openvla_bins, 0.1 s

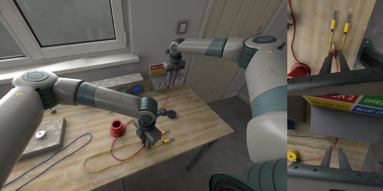R 187 -82 815, 0 73 68, 94 -23 25, 24. L 12 241 583, 0 74 67, 65 52 -56, 24. Base. Camera 590, 0 -73 -68

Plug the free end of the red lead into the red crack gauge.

128 128 128 128 128 128 48 128 128 128 128 128 128 48 128 128 128
